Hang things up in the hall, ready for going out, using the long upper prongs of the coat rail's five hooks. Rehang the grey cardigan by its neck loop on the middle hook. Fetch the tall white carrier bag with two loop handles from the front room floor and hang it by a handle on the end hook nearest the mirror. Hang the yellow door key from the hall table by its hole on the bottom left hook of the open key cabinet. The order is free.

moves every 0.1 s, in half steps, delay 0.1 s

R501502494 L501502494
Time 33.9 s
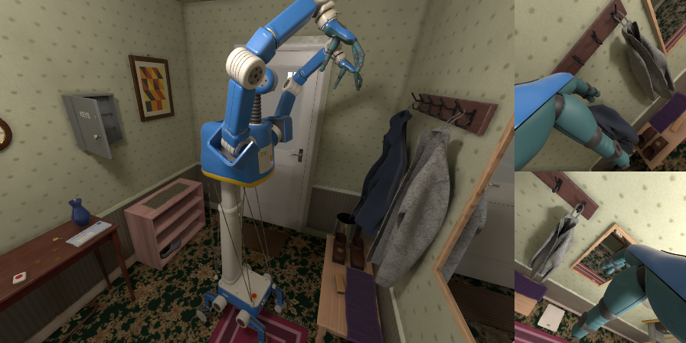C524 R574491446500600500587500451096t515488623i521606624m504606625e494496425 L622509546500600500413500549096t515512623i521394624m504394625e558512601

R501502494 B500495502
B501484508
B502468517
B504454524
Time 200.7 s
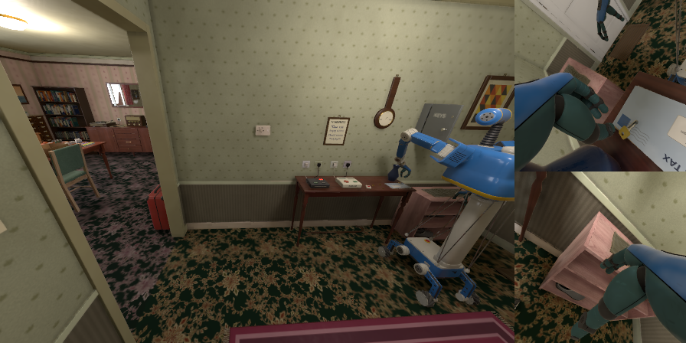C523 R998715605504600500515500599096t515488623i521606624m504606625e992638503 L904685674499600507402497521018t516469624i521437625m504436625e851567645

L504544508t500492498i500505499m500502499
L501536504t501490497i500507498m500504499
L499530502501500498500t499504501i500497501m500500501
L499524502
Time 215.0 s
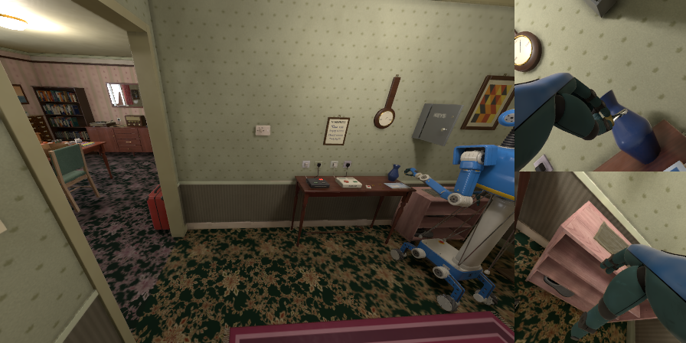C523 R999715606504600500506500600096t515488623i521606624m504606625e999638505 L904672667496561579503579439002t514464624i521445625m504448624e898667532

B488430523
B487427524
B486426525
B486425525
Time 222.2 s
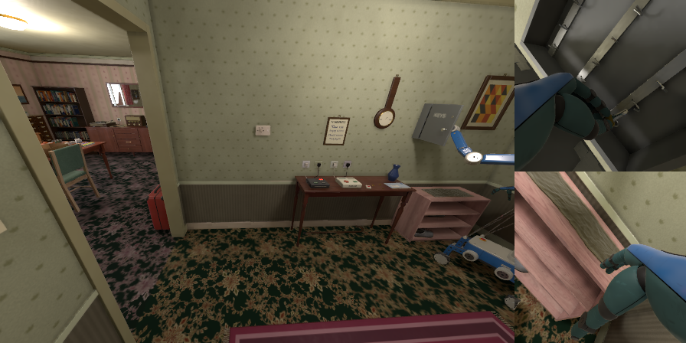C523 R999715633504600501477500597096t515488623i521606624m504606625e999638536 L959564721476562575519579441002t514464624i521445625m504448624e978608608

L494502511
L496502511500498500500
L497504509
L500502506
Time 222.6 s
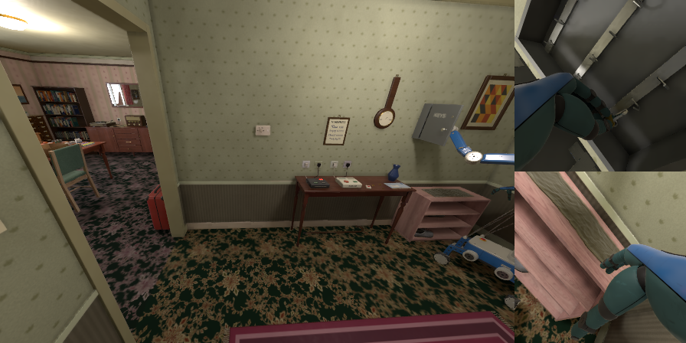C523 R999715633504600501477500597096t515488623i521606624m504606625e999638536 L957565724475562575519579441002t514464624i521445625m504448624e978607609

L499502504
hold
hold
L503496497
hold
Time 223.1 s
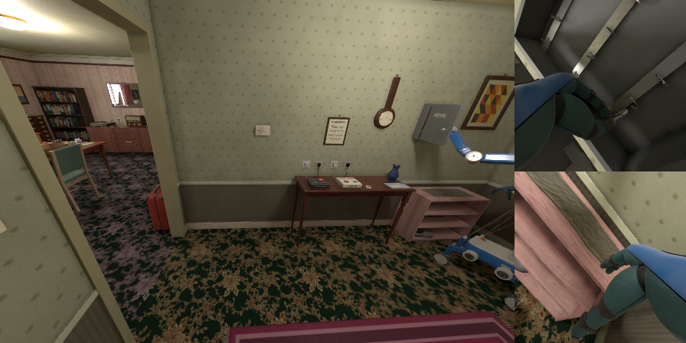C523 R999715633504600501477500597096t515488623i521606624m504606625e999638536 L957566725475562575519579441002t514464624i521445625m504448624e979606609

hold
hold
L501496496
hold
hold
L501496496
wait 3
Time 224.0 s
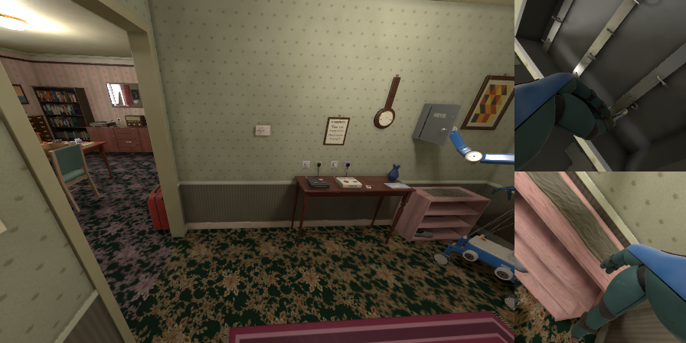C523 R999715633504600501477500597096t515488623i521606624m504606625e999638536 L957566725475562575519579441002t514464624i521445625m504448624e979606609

L501498498
L500500500
L501500503
L501500503
L501500503
L501500503
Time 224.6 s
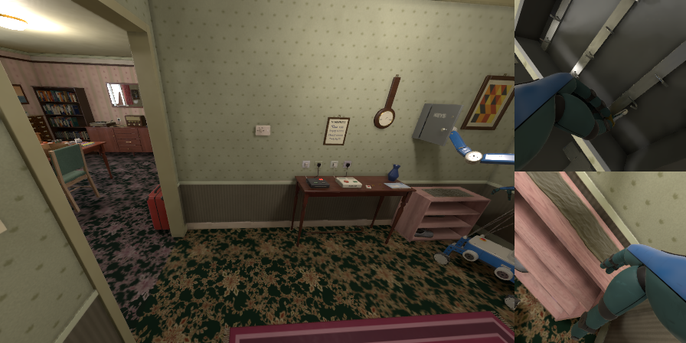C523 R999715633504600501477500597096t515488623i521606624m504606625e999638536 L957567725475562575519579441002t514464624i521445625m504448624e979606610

L501500503500502500500
L499500502
L499500502
L499500502
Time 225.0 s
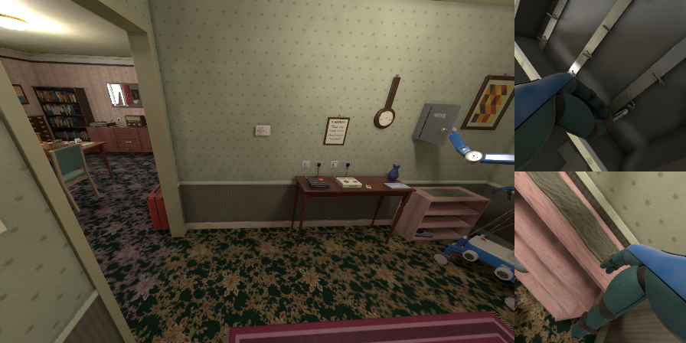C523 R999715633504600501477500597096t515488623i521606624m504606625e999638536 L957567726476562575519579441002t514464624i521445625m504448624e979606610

L499500502
L499500502
L499500502
L499500502
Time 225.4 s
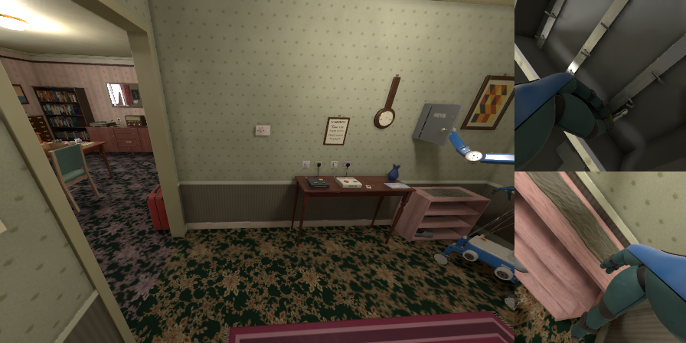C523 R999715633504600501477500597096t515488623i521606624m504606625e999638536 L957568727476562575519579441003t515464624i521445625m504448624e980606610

hold
hold
hold
hold
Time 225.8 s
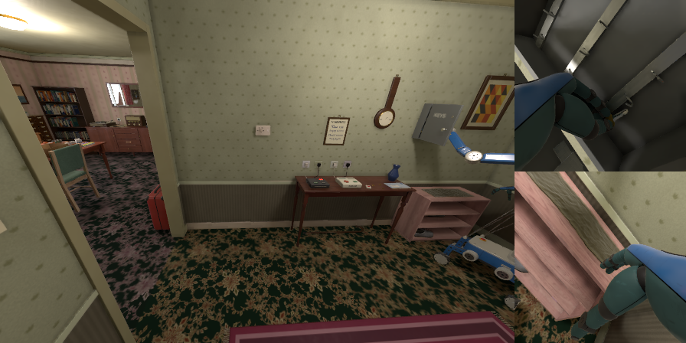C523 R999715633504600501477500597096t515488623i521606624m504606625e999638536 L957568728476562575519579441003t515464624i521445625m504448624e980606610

Lt501493497i499506498m500499500
Lt501499499i500499499m500494501
Lt500506500i500492500m500488501
Lt500509501i500489501m500488502
Lm500491501
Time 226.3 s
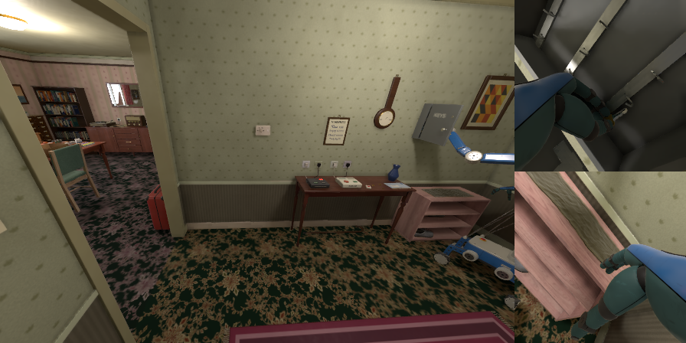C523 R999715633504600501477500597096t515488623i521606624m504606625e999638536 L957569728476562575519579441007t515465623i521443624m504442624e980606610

hold
Li500499500
hold
hold
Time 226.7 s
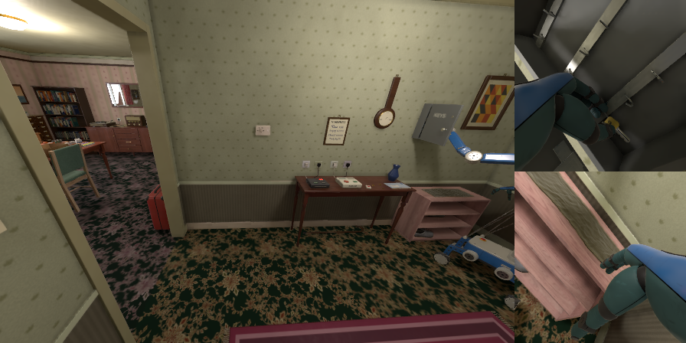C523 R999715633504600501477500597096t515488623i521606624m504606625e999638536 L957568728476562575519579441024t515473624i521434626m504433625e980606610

hold
hold
hold
hold
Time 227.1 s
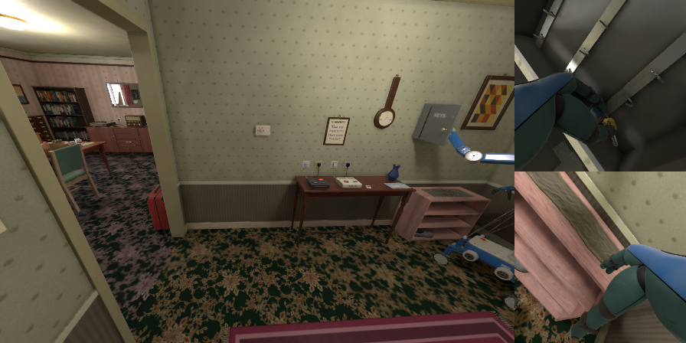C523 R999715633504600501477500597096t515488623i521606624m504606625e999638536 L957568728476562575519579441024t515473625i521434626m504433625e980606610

L501496496
L502494494
L503490491
L505486485
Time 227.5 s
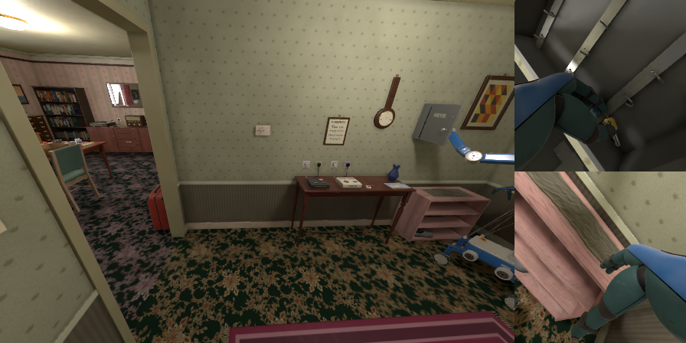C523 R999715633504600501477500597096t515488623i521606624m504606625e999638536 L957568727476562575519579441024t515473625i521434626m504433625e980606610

L507482479
L512476472
L518470466
L528464457t500508500i500492500m500492500
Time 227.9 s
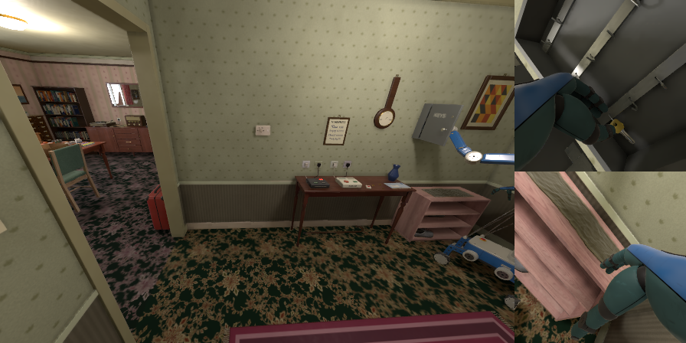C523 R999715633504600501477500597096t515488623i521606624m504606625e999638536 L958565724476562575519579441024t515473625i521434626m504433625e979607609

L535458449
L538452446m500494500
L538454447
L533460454
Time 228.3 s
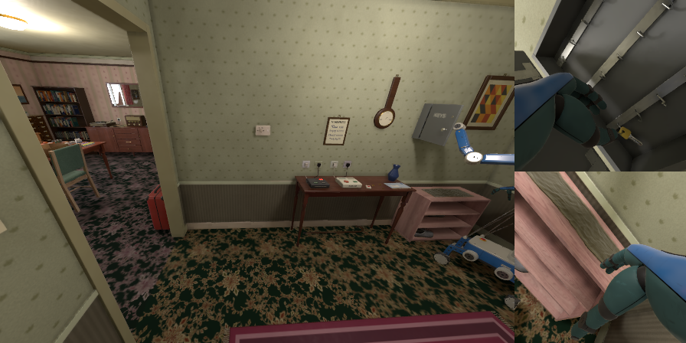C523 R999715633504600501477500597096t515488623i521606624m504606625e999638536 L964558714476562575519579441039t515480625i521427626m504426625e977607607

L525470466
L516482480
hold
hold
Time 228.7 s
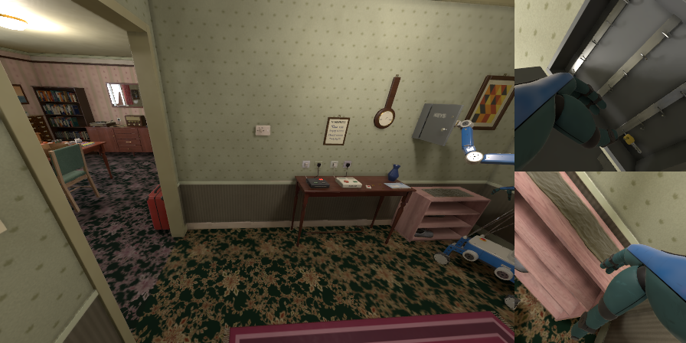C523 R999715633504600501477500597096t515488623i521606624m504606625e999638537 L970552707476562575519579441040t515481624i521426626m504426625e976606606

hold
hold
hold
L501496496
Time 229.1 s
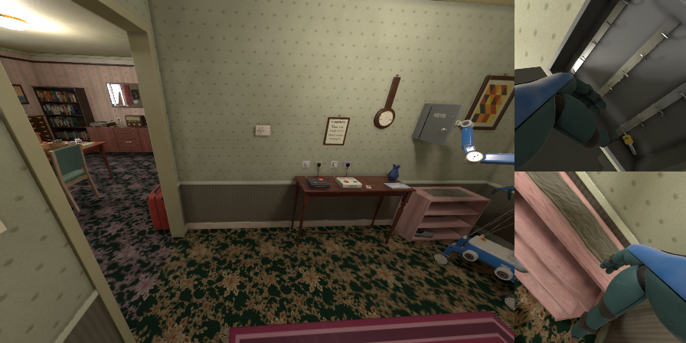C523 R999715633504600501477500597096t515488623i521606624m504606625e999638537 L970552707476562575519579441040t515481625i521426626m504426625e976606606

hold
hold
hold
hold
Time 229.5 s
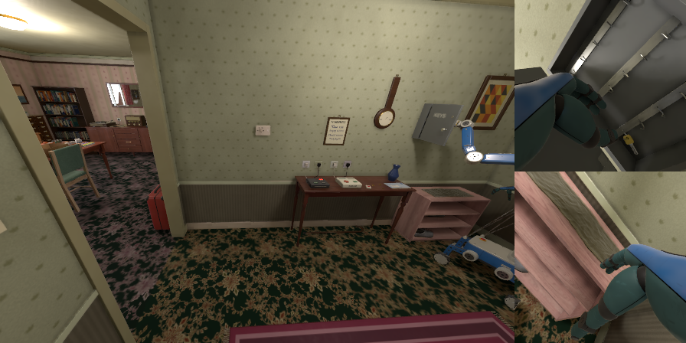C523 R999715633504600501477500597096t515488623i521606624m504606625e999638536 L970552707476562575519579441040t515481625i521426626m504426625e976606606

hold
hold
hold
hold
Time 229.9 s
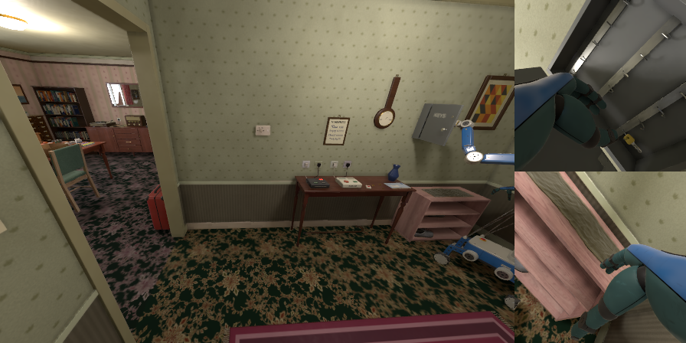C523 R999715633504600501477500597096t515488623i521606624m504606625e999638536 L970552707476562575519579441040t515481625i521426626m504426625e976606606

hold
hold
hold
hold
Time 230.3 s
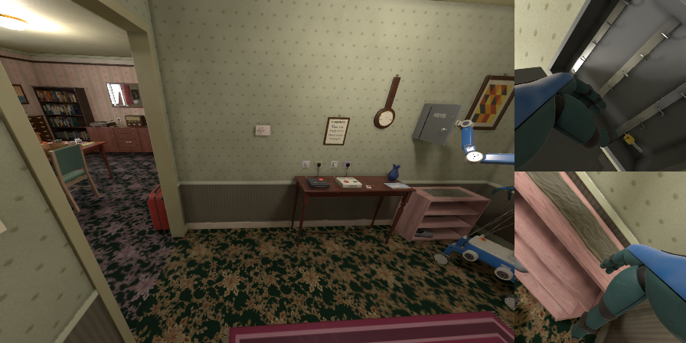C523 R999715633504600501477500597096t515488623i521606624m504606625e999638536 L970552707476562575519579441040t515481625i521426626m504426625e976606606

hold
hold
hold
hold
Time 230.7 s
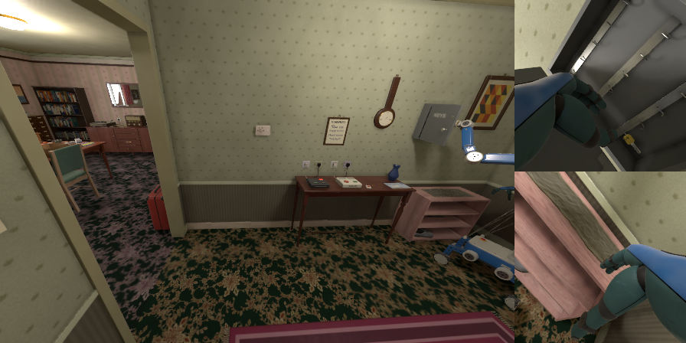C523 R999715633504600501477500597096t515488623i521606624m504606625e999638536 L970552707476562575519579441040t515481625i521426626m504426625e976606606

hold
hold
L506508496t500505500i500495500m500495500
L512522491502498501500
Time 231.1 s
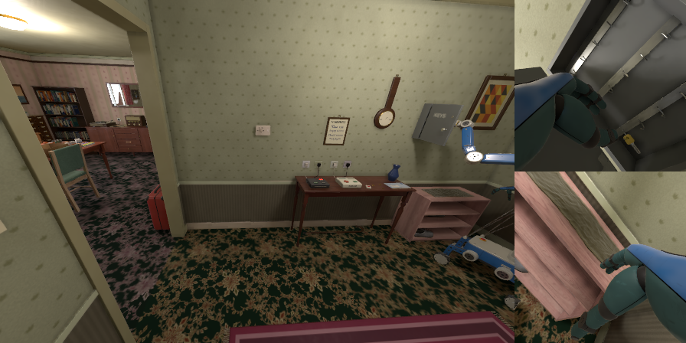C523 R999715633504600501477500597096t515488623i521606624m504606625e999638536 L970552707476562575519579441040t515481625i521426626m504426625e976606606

L522544486502496501500
L529564483500496500500
L537584479500494500500
L538592475500494500500e514576467
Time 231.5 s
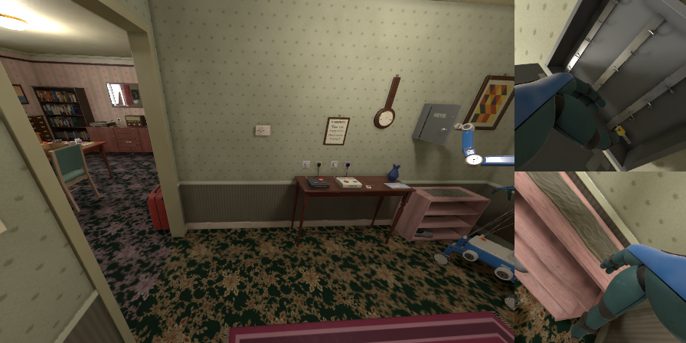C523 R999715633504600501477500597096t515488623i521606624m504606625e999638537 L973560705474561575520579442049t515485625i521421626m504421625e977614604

L536582477500494500500e513566469
L528564480
L524554485500496500500
L524552487500496500500
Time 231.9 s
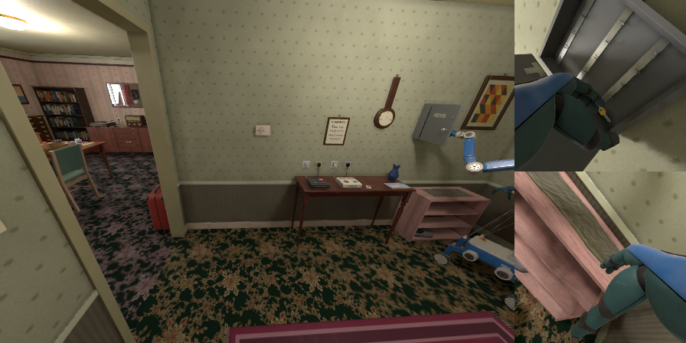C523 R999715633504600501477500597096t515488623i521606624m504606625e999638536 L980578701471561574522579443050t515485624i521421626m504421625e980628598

L521550484498496499500
L521552484496498499500
L519552483496498499500
L517552483496496499500
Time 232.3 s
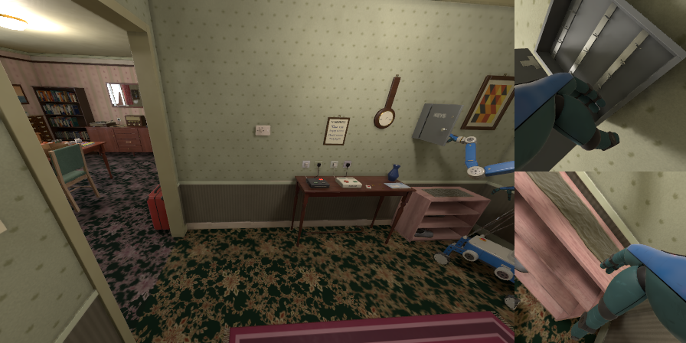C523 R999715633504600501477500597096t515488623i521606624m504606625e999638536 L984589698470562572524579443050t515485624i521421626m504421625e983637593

L513552481494496498500
L511554481492498497500
L508554477493500495500
L508554477491500495500e505524468
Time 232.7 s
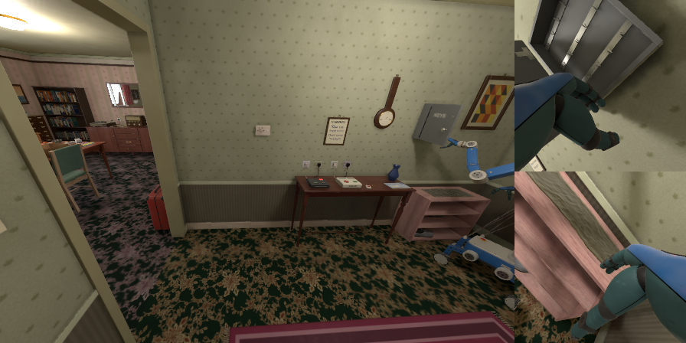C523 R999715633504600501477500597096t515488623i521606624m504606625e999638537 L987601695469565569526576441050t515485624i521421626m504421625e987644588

L506554477489498496500e502520469
L502554475489498496500e501518468
L500556477487500493500
L500556477487500493500
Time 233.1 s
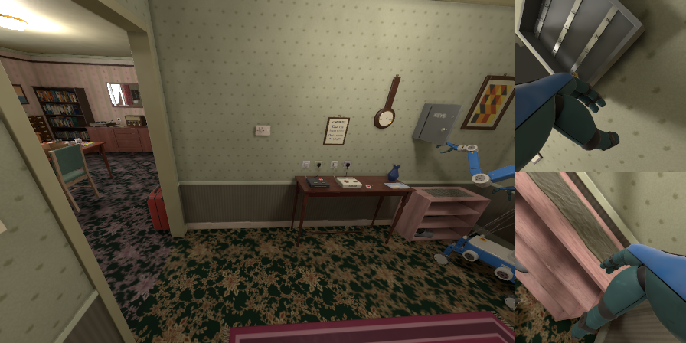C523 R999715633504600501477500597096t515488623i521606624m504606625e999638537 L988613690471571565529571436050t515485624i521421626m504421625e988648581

L500554477487500495500
L500554475487500495500
L502554475487500493500
L502556477487500493500
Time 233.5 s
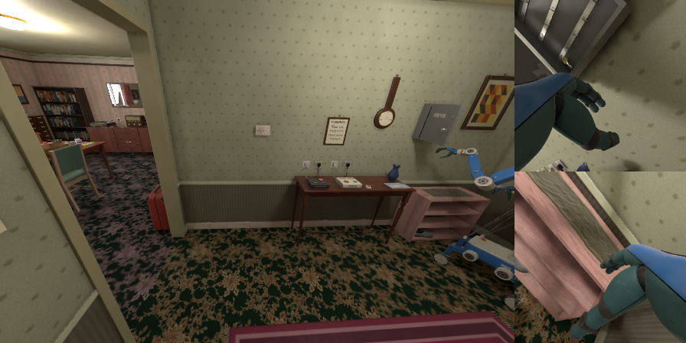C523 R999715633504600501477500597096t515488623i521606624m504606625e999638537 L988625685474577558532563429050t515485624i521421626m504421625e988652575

L500564475486500493500
L500568470483500494500
L500556475487500495500
L500536483491500497500
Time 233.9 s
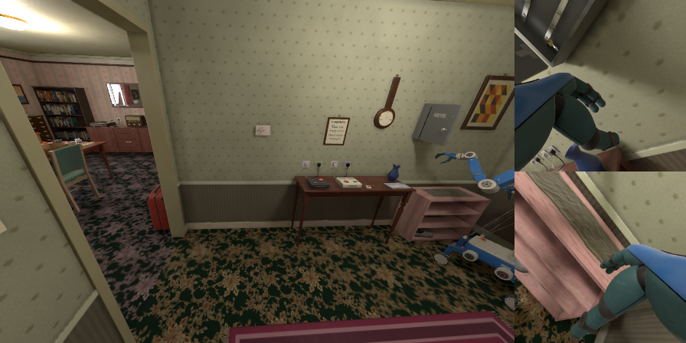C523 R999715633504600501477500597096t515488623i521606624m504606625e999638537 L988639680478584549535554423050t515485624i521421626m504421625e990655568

L499518491
hold
hold
hold
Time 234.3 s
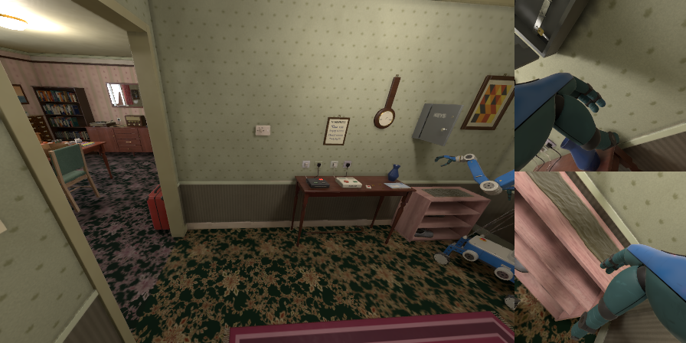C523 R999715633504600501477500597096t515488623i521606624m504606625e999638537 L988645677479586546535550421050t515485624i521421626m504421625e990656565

hold
hold
B501505504
B503512512
B505521521
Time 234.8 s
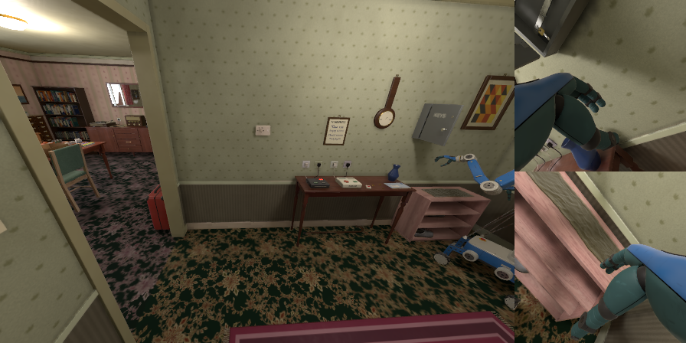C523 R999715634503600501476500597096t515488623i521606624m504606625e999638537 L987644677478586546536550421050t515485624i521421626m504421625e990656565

B507530530
B508538538
B510546546
B511552553
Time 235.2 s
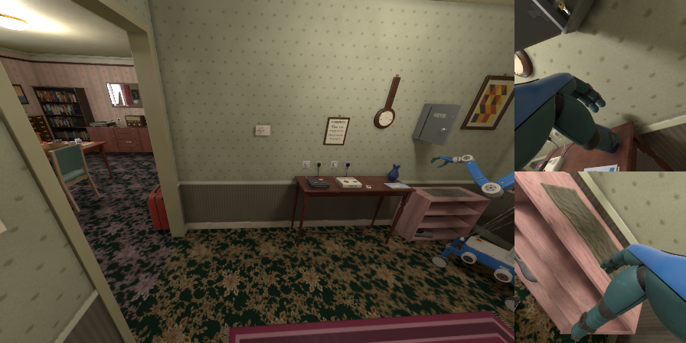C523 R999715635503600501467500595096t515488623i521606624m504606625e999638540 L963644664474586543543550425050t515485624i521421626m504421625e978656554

B512557559
B512562563
B513567568
L501496496 B514570571
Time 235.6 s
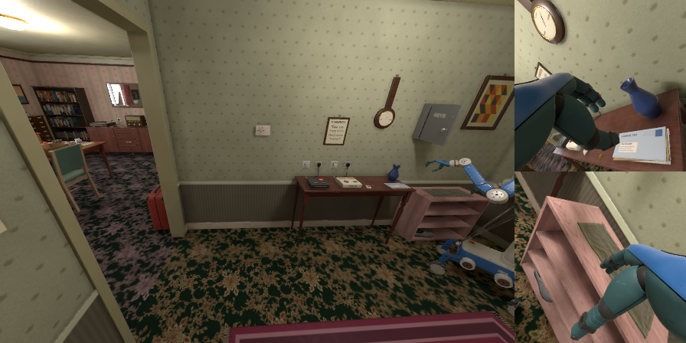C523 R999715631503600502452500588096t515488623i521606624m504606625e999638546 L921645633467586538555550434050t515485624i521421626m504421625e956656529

B514571573
B513572573
B513572573
B513570571
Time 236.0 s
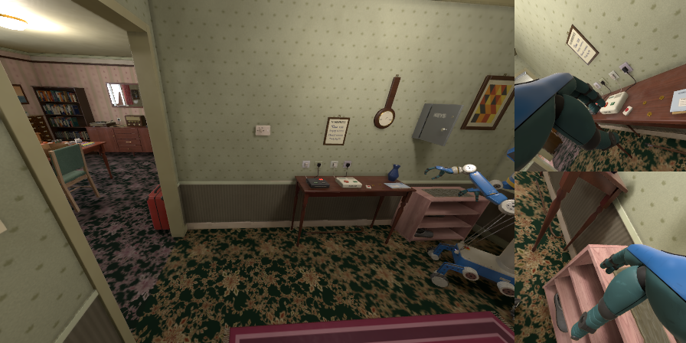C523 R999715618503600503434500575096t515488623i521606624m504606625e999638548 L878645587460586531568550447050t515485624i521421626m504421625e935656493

B513567569
B513564565
B512559559
B511553554
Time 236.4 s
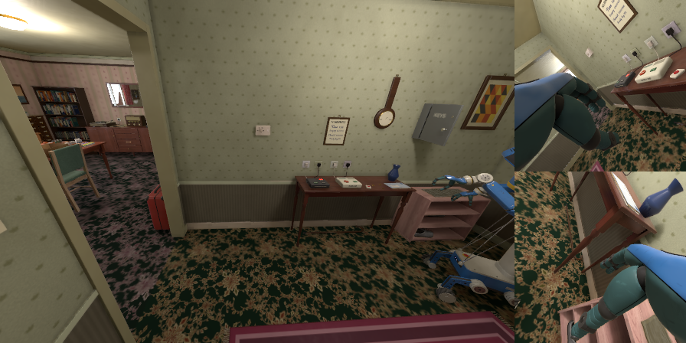C523 R993715598503600503421500561096t515488623i521606624m504606625e999638544 L849645537455586523577550461050t515485624i521421626m504421625e923656456

B510546548
B509539540
B507531532
B503525525
